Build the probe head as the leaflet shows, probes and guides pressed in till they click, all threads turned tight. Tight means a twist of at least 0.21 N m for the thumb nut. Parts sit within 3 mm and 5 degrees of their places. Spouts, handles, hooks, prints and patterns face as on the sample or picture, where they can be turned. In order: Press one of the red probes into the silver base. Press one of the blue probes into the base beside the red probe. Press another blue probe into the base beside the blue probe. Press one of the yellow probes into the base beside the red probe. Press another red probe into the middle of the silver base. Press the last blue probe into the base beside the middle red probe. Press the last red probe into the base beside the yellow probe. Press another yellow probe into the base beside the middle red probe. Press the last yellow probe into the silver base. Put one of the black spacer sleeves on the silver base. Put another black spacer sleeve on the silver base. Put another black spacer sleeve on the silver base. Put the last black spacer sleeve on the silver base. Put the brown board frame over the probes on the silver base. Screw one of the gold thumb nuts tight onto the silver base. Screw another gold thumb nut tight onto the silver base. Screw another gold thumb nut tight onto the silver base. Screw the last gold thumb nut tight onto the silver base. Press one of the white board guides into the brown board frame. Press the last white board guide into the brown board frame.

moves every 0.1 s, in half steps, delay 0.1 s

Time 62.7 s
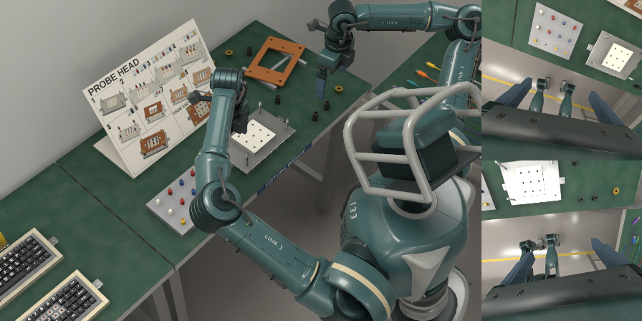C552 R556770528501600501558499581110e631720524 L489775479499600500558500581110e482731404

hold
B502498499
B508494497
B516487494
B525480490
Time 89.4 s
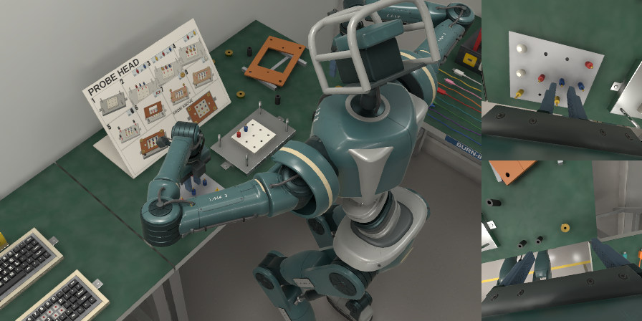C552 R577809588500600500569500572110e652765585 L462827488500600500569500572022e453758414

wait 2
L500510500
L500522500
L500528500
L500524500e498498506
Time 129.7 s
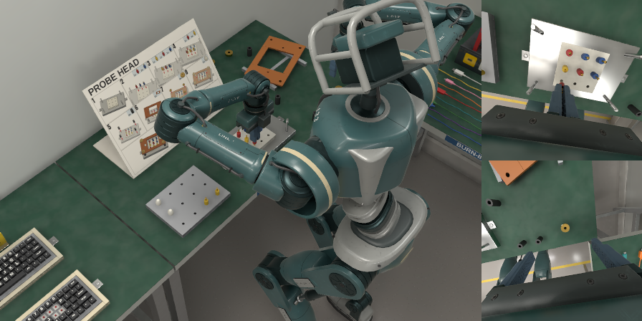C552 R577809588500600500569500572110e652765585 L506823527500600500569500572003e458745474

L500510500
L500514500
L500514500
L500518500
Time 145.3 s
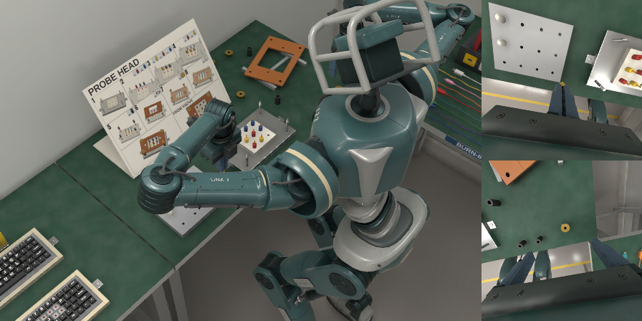C552 R577809588500600500569500572110e652765585 L484812494499600500569501572003e452744425

L569490590e509466630
L570498592e519474631
L568500592e528482623
L570502592e535490619
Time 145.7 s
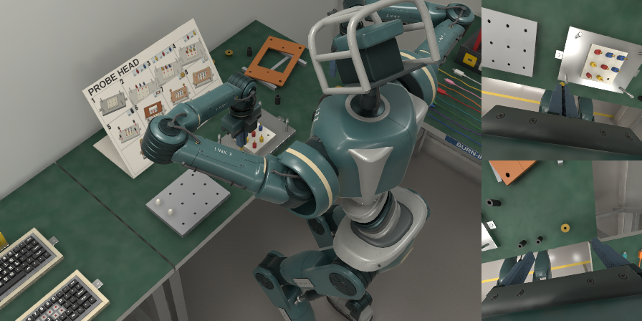C552 R577809588500600500569500572110e652765585 L498810513499600499569501572003e454736452

L568506592e542498611
L567514589e547506606
L558534578e543518592
L544550561
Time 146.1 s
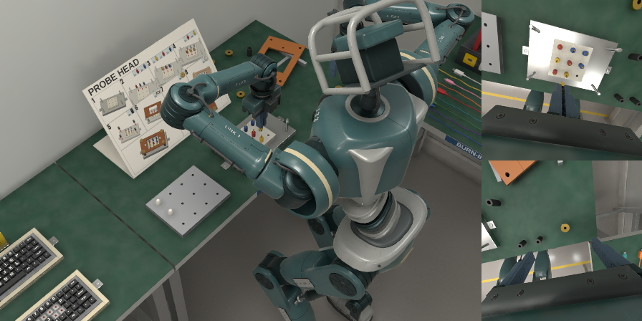C552 R577810588500600500569500572110e652765585 L512812531500600499569501572003e462735476

L526554537
L512546516
L501530502
L498516499
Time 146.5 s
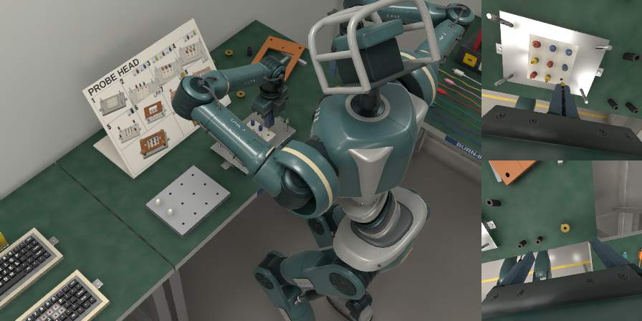C552 R577810588500600500569500572110e652765585 L518822538500600500569500572003e468741487

L498508499
hold
hold
hold
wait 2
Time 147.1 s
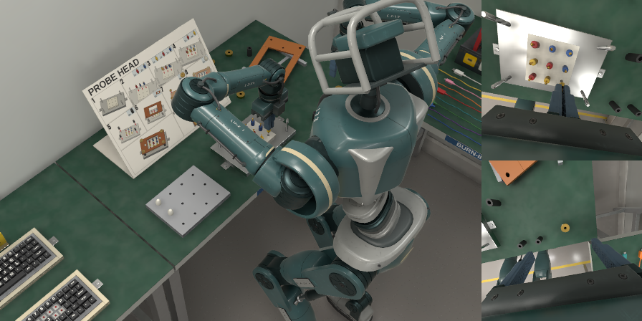C552 R577809588500600500569500572110e652765585 L517824538500600500569500572003e467742488

hold
L500504500
L501508498
L501512498
L500514500
L500518500
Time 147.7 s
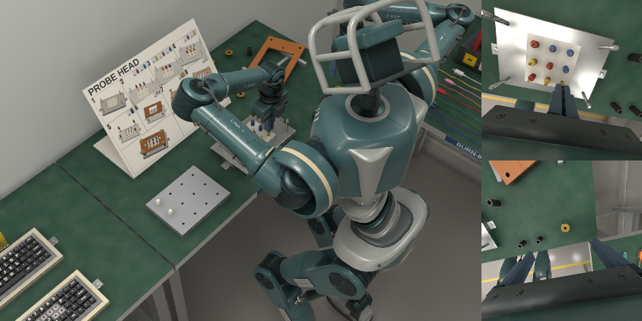C552 R577809588500600500569500572110e652765585 L517825538500600500569500572003e467743488

L500520500
L500522500
L500524500
L498528499
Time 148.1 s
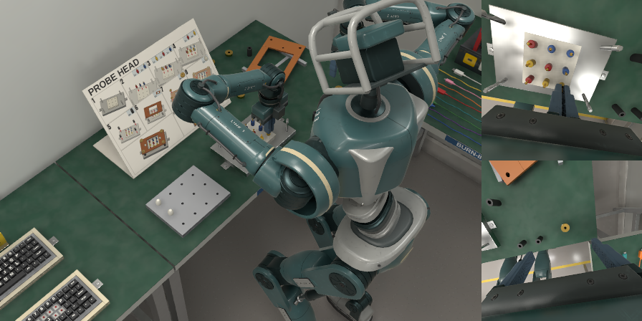C552 R577809588500600500569500572110e652765585 L518828538500600501569500572003e467744489

L499530498
L499526498
hold
L499518498
L499508498
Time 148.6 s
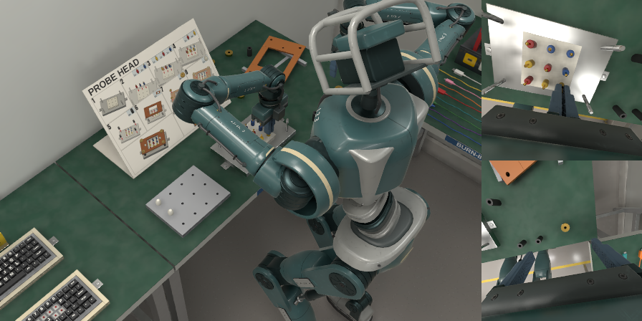C552 R578809587500600500569500572110e652765585 L517828538500600501569499572003e467745489

L499502498
L498498499
L500496500
hold
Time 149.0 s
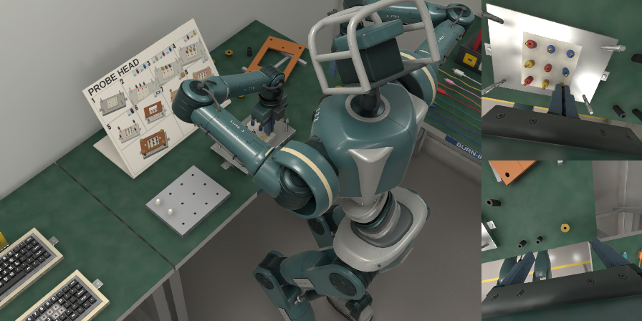C552 R577810588500600500569500572110e652765585 L517828538500600500569500572003e467745489

hold
L500496500500500500511
R499502498 L500494500
R491508487 L499484498
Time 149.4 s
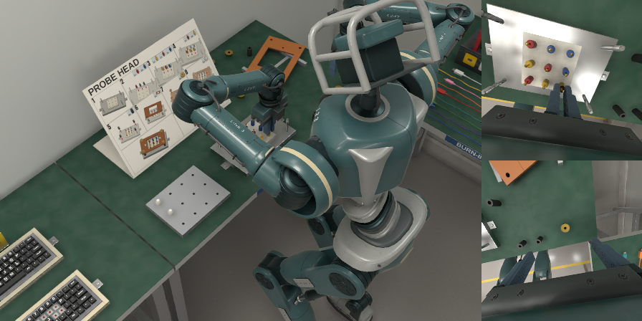C552 R577809588500600500569500572110e652765585 L517828538500600500569500572013e467745489

R480518475500500500460 L495474494
R468538459500500500460 L479470481e488474471
R460558446500500500460 L459472463500500500514
R457572443500500500460 L438482442
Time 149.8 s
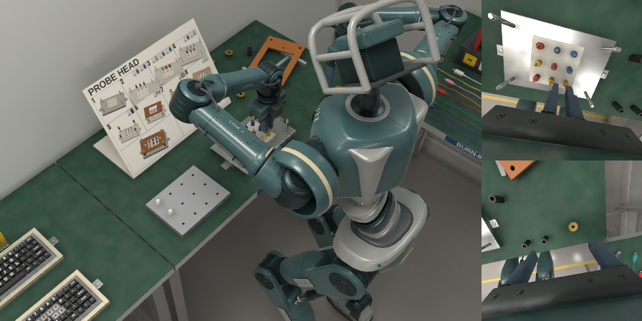C552 R573815581500600500569500572093e648768588 L514823535500600500569500572019e466742486

R463574451500500500460 L425490429
R476562468500500500460 L420498426
R488546484500500500463 L419500423
R497524497 L421500424e468500390
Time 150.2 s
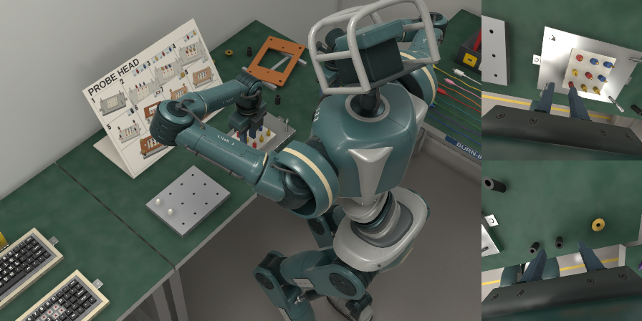C552 R566829572500600500569500573057e639777592 L499821521500600501569499572028e456740467

L419500423
L420500426
L421502424
L420502426
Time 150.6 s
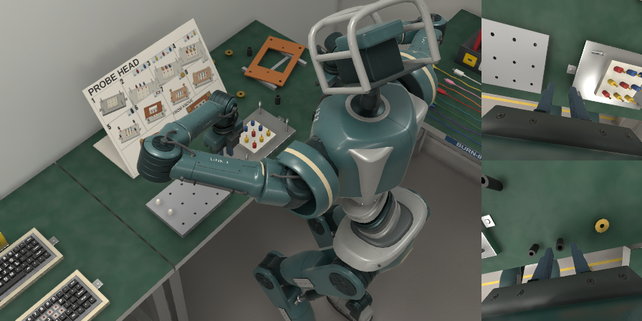C552 R566831572500600500569500573034e638779592 L482821505500600501569499572028e451742443

L419500423e509524386
L419500423e518524393
L418500425e522540398
L418504425e526552408
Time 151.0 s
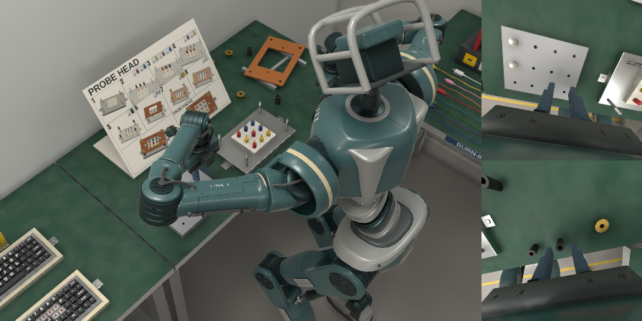C552 R566831572500600500569500573034e639779592 L466821490500600501569500572028e453747420

L420510426
L427522432
L440534444
L461540463
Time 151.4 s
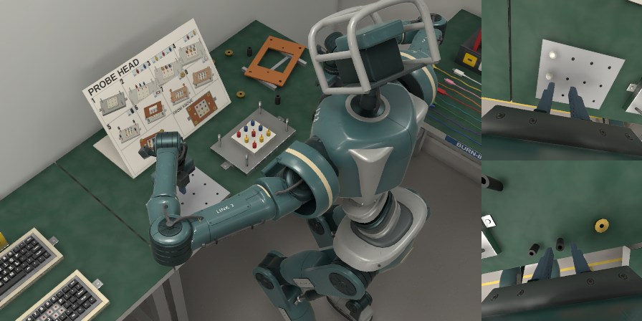C552 R566831572500600500569500573034e639779592 L450824475500600500569500572028e459757402

L482536482
L495522496
hold
hold
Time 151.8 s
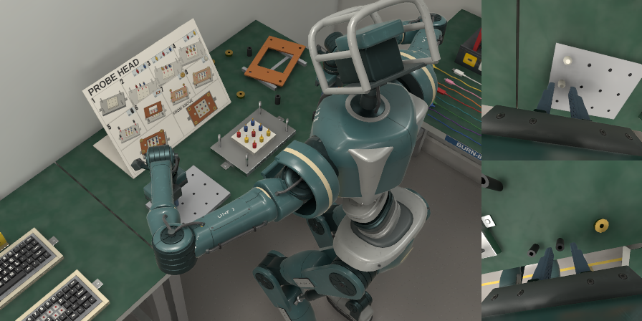C552 R566831572500600500569500573034e639779592 L446830471500600500569500572028e460760399

L500500500
R498502499
R497514497
R497528495
R497536495
R499532498
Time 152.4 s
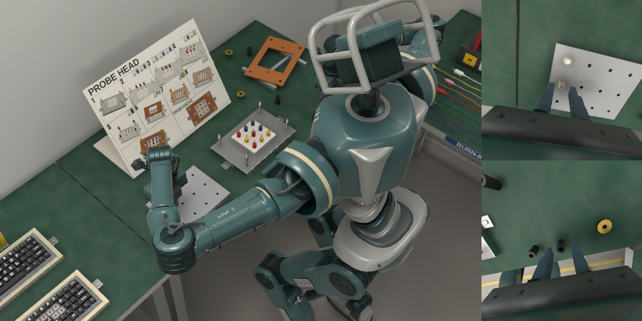C552 R566834572500600500569500573034e638780592 L446830471499600500569500572028e460760399

R500520500
hold
hold
R500500500500500500466
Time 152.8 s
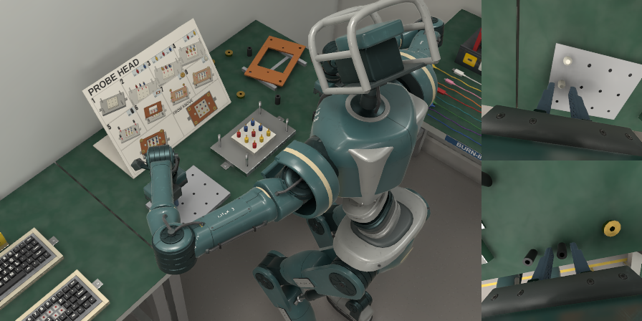C552 R566838571500600500569500573034e638781592 L446830471499600500569500572028e460760399

hold
hold
hold
hold
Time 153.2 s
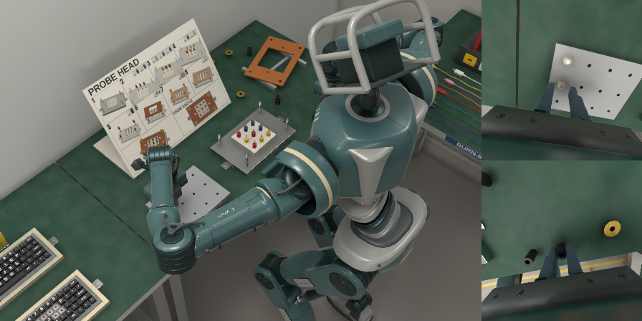C552 R566838571500600500569500573017e638781592 L446830471499600500569500572028e460760399

hold
R500496500
R496482499
R490466493
R471450477
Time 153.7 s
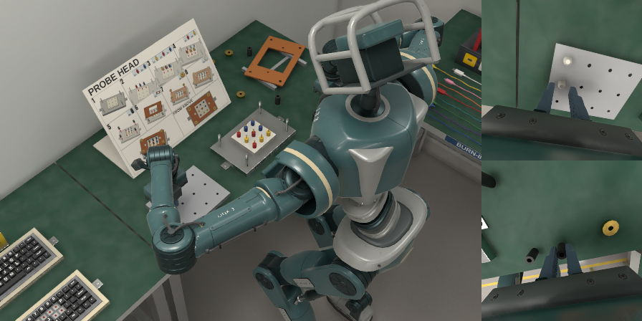C552 R565836571500600500569500573017e637781592 L446830471499600500569500572028e460760399

R451438462
R435438451e386524531
R426442442e367502531
R422448439e363472526
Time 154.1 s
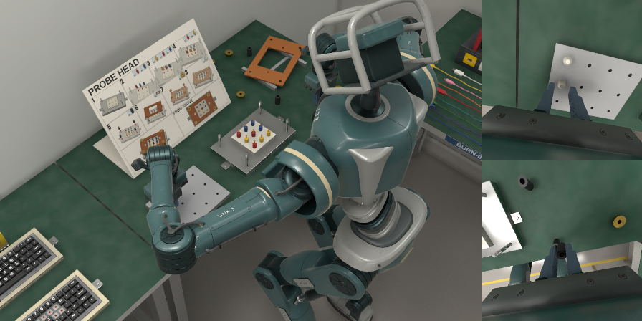C552 R554824563500600500569500573017e622785597 L446830471499600500569500572028e460760399

R420450438e365444518
R422454441498500499500e377430507
R429460445e396422498
R446474457e425448492
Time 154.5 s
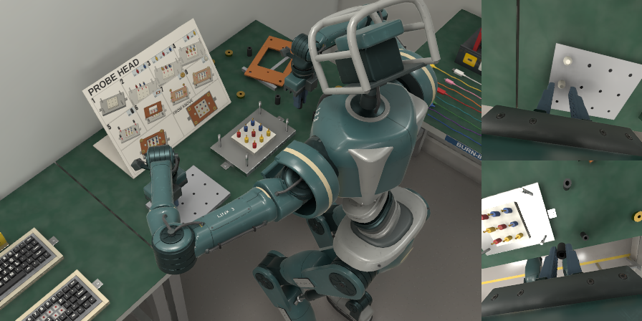C552 R538814551501600500569499572017e595776601 L446830471499600500569500572028e460760399

R464488473
R483502487
R493508496
R500508500
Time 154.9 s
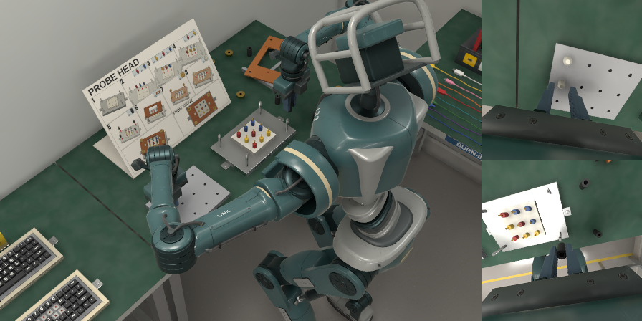C552 R532812546500600500569500572017e583769599 L446830471499600500569500572028e460760399

hold
hold
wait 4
R496516499
R495530496
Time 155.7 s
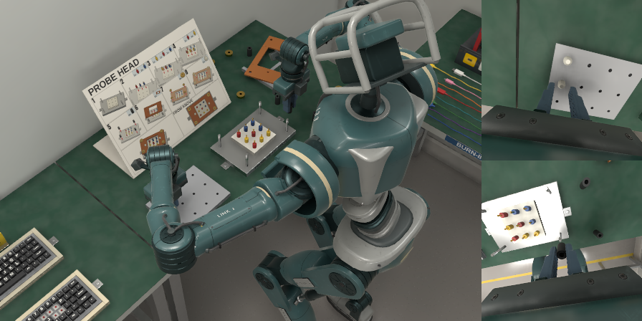C552 R532813546500600500569500572017e583770599 L446830471499600500569500572028e460760399

R495538496
R498532499
R500526500
R500522500
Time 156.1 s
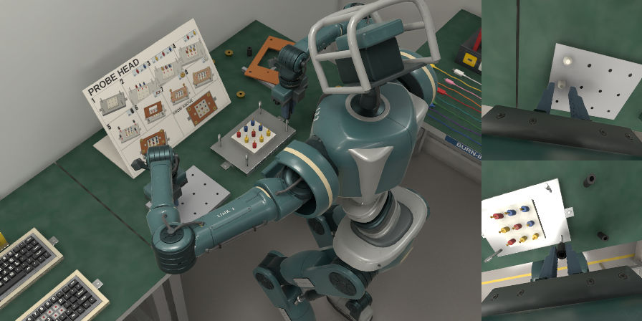C552 R531819545500600500569500572017e583773599 L446830471499600500569500572028e460760399

R500530500
R500542500
R498548499
R500556500
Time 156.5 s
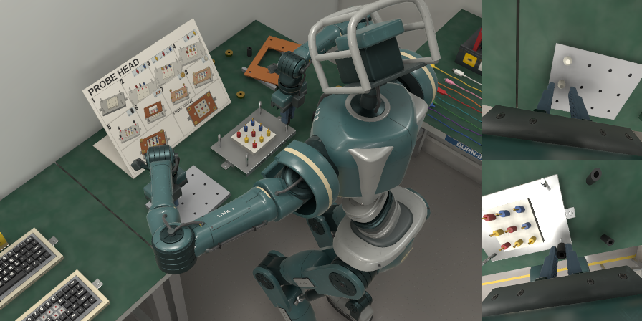C552 R531825545500600500569500573017e584776598 L446830471499600500569500572028e460760399

R498542501
R499524502
R499512502
hold
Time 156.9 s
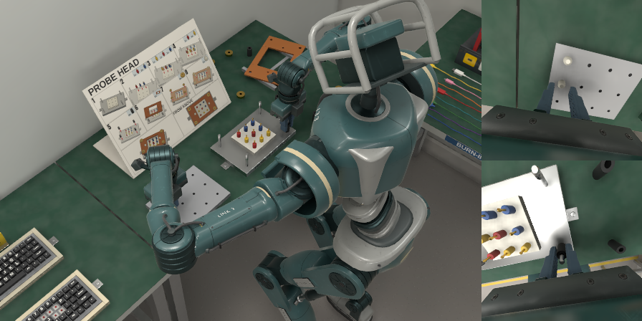C552 R531834545500600500569500573017e584781598 L446830471499600500569500572028e460760399

hold
R499502502500500500511
hold
R500500500
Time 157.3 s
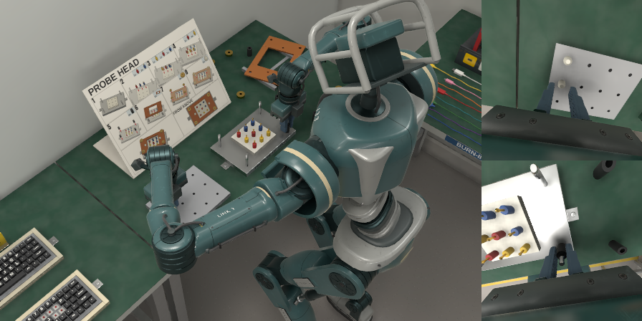C552 R531834545500600500569500573022e585781598 L446830471499600500569500572028e460760399

hold
R500496500 L500498500
R500482500 L500488500
R500466500 L500482500
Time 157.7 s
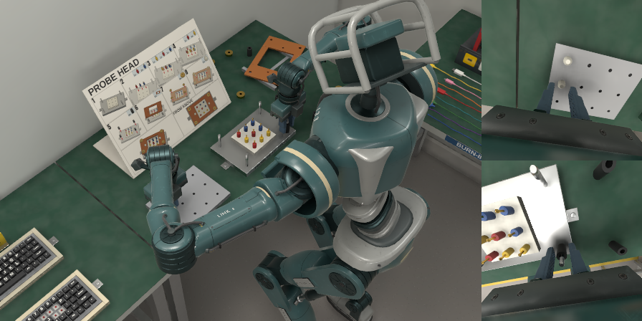C552 R531834545500600500569500573028e585781598 L446830471499600500569500572028e460760399

R504448501 L500496500
R511436505 L500514500
R537442524 L500516500
R565462540500500500506
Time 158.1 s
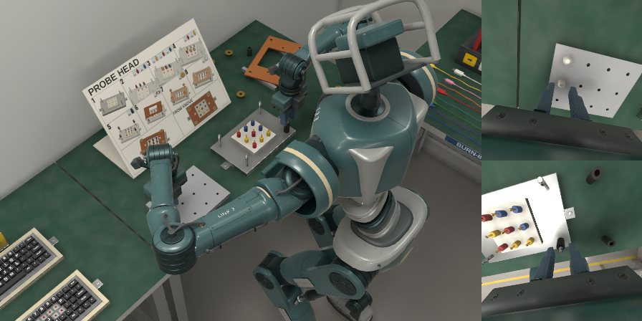C552 R532824546500600500569500573028e585776599 L446829471499600500569500572028e460760399

R584486553
R586506555
R574534547
R552554535
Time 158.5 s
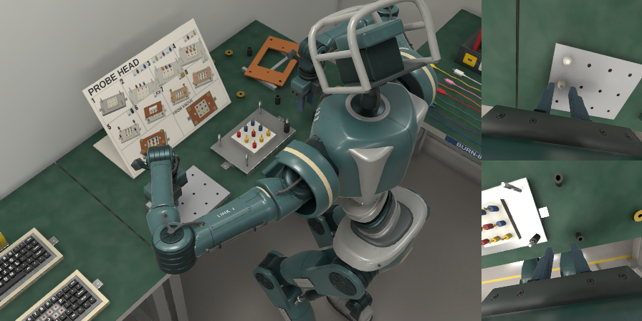C552 R547820556500600500569501573034e607773601 L446830471500600500569500572028e460760399

R530556519
R512540508
R501522502
hold
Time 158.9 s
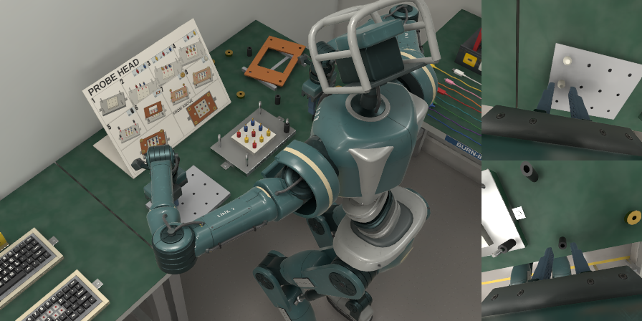C552 R555830560500600499569501573034e619776600 L446830471499600500569500572028e460760399

hold
hold
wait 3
R502514499
R502528499
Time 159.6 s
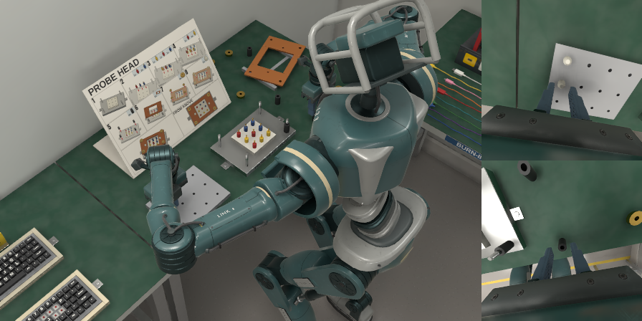C552 R555831560500600500569500573034e619776600 L446830471499600500569500572028e460760399

R502536499
R500532500e500504500
R500520500e498504499
hold
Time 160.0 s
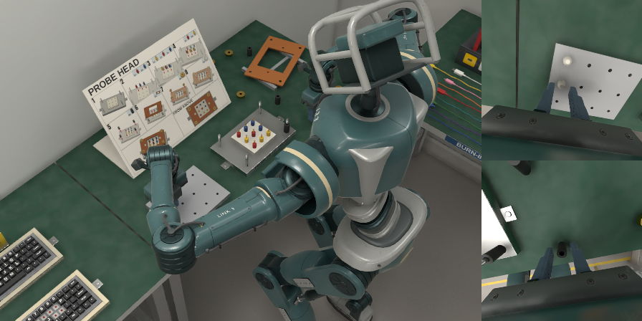C552 R555838560500600500569500573034e619778599 L446830471499600500569500572028e460760399

hold
R500500500500500500466
hold
hold
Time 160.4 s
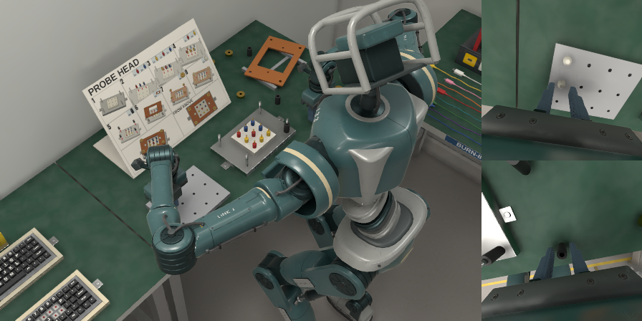C552 R555838560500600500569500573026e619779599 L446830471499600500569500572028e460760399

hold
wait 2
R501498498
R499484496
R495466490
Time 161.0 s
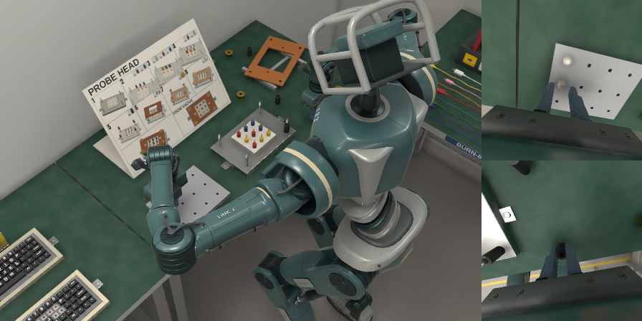C552 R555838560500600500569500573016e619779599 L446830471499600500569500572028e460760399

R481448473
R468440453
R455438434
R450442424e374482502
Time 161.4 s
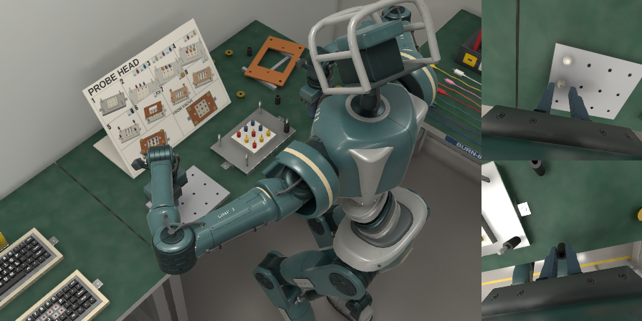C552 R551828555500600500569500573016e611777601 L446830471499600500569500572028e460760399

R445448421
R438454421
R433460423
R428466426500498500500e381462458
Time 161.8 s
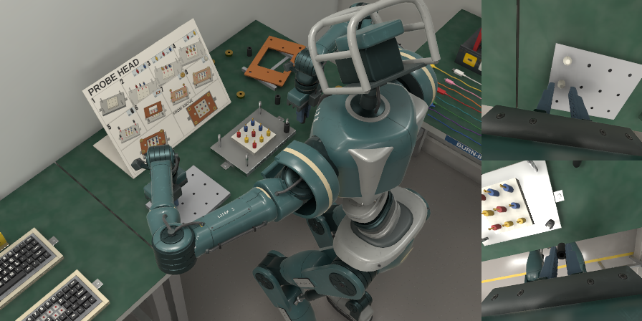C552 R540817539500600500569500572016e584773599 L446830471499600500569500572028e460760399

R421472430e393448453
R413480434e404460446
R407488441
R403494448
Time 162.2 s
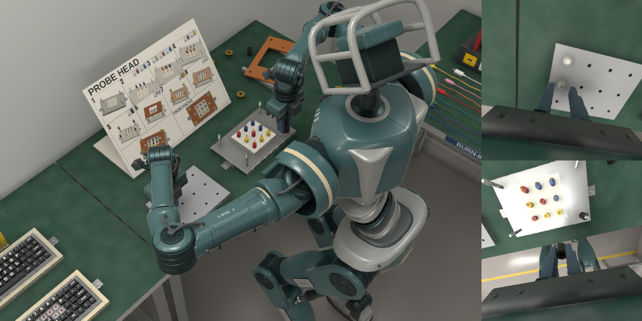C552 R524812524501600500568499573016e561765589 L446830471499600500569500572028e460760399

R408502453
R416506460498500501500
R436510470
R458512481
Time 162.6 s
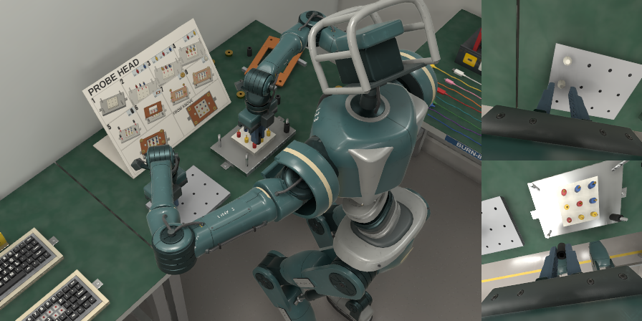C552 R505811514501600500568499573016e546764576 L446830471499600500569500572028e460760399

R480514492
R494512498
R499508502
hold
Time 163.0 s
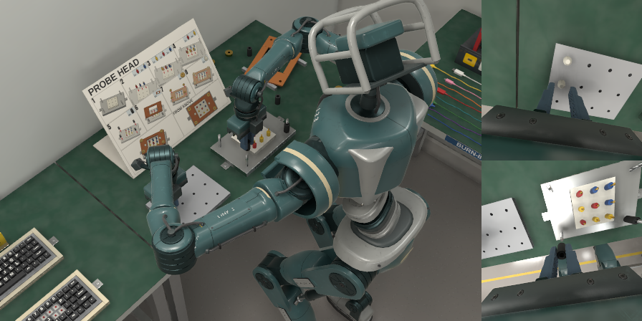C552 R500814511500600500568500573016e543765572 L446830471499600500569500572028e460760399

hold
hold
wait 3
R499514502
R498526501
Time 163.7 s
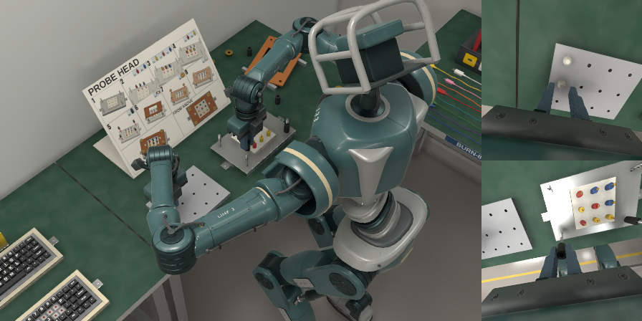C552 R499815512500600500568500573016e543766573 L446830471499600500569500572028e460760399

R498530501
R500524500
R500522500
R499522502
